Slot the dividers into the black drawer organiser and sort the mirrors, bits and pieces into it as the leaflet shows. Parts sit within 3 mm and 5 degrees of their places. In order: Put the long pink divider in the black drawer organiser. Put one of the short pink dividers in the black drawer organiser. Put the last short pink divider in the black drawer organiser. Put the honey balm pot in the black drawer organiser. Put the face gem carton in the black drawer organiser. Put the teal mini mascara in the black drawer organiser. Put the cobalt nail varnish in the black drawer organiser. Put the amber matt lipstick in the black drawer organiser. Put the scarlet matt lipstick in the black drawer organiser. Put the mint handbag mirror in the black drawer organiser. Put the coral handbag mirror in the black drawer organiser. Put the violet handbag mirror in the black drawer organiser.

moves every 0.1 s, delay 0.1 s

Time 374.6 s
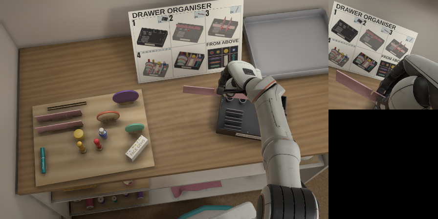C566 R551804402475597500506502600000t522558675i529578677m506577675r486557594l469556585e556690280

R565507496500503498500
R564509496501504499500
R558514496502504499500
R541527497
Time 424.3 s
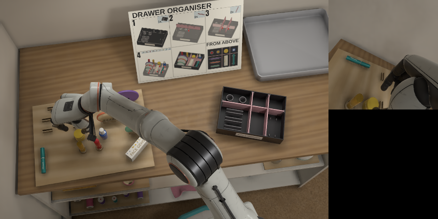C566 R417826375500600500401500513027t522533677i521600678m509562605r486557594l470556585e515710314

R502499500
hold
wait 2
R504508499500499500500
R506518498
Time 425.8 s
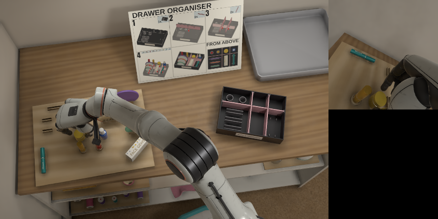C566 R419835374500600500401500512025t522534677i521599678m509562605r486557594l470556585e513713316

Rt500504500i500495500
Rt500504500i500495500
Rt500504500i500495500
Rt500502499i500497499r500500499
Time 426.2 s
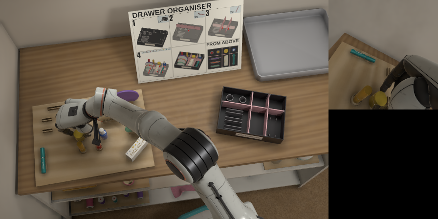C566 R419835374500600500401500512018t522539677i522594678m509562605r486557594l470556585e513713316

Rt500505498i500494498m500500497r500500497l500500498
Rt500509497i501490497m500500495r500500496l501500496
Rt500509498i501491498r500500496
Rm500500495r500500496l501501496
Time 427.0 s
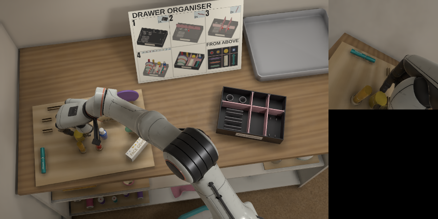C566 R419835374500600500401500512016t522540676i522592678m509562596r486557586l471557577e513713316

R501497500m500500496r499501496l500501497
R502487500m500500496r499501497l500501497
R502474499
R502460499m500501497r500502498l500501498
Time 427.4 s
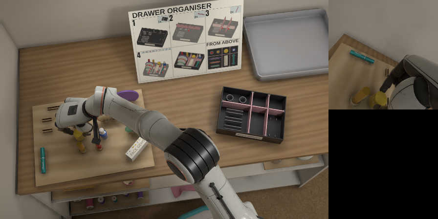C566 R419832374500600500401500512016t522540676i522592678m509562591r486558581l469558573e514712316

R505453500
R525461505500503500500
R547475509499507499500m500501500r499502499
R559486511499509499500
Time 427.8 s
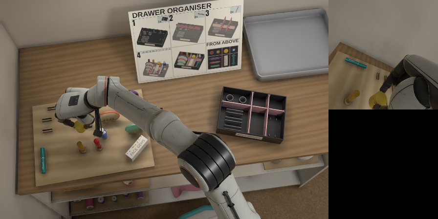C566 R426815376499600501401499515016t522540676i522592678m509563589r486560580l469559572e521705310

R561491512499509499500
R562494512499508499500
R562495512499508499500
R562497512500509499500
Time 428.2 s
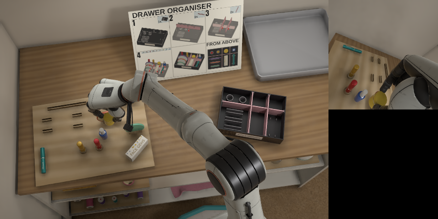C566 R455811382499600500405499530017t522540676i522592678m509564589r485561579l469559572e538696302

R563498512500509498500
R563499511499508498500
R563499512499509498500
R562499512500509498500
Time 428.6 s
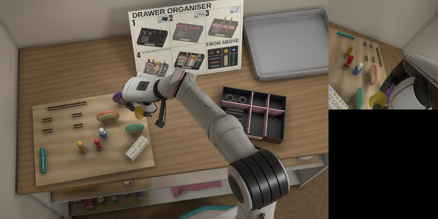C566 R479811387499600500409499541017t522540676i522592678m509564589r485561579l469559572e545694298

R562500512500509498500
R563501512499509498500
R562501511499508498500
R562502512500508498500
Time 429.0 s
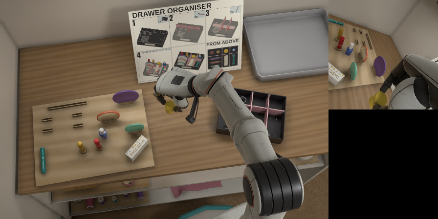C566 R508810393499600500416499554017t522540676i522592678m509564589r485561579l469559572e553692293

R562503511500509498500
R562503511499509498500
R563503512499509498500
R561504512499509498500
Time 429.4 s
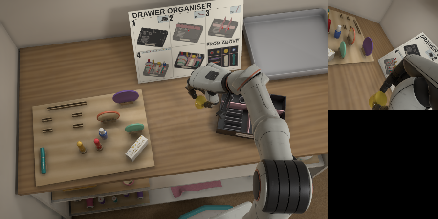C566 R535812399499600499424500565017t522540676i522592678m509564589r485561579l469559572e557692295

R561505512500509498500
R561505512500509498500
R561507511499509498500
R561508511500508498500
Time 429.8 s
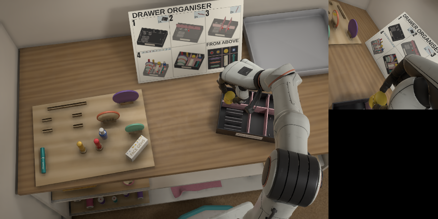C566 R558813404499600499433500574017t522540676i522592678m509564589r485561579l469559572e562693299

R559510511500508499500
R552512510500508499500
R541514508500506498500
R526516505500504498500
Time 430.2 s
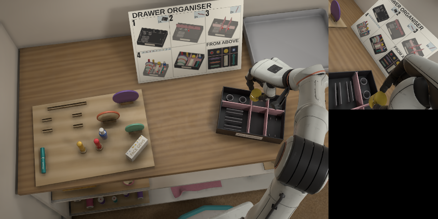C566 R584819409499600498442501582017t522540676i522592678m509564589r485561579l469559572e571698308

R512516502
R504510500
hold
hold
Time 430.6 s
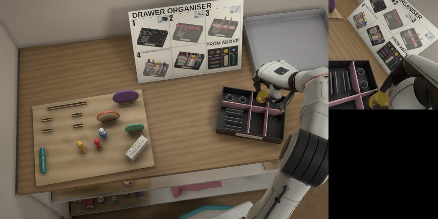C566 R587824410500600498443501582017t522540676i522592678m509564589r485561579l469559572e574700311

hold
hold
hold
R498500499
hold
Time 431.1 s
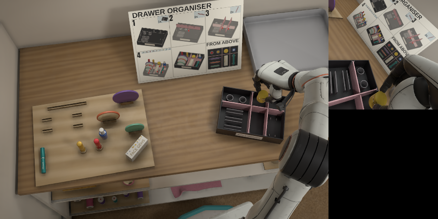C566 R587824410500600498443501582017t522540676i522592678m509564589r485561579l469559572e573699311

hold
R499499499
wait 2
R498501498
R496503497
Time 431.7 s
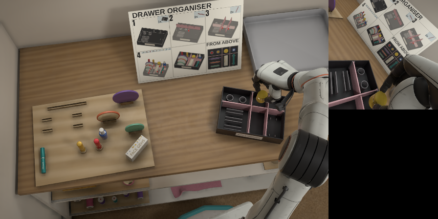C566 R587824410500600498443501582017t522540676i522592678m509564589r485561579l469559572e573699311

R497504498500500499500
R499504499
R500506499t502508499
R500508499
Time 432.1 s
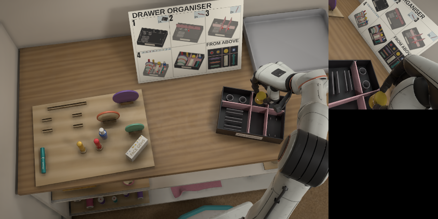C566 R586826409501600498443502582017t522540676i522592678m509564589r485561579l469559572e573699311

R500508500
R500505500
R500502499
hold
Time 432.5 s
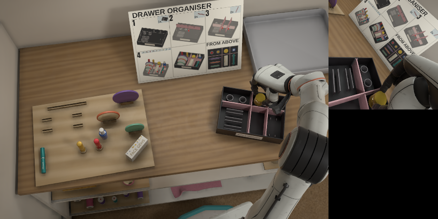C566 R586829409501600498443502582017t523540677i522592678m509564589r485561579l469559572e574701313

hold
Rt499508498
Rt498493500i499502500
Rt498491501i499505501
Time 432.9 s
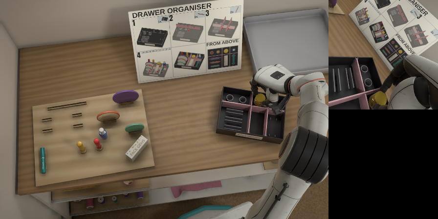C566 R586830409501600498443502582017t522540676i522592678m509564589r485561579l469559572e574701313

Rt499491501
Rt498491500i500505501
Rt498491500i501504500
Rt498491500
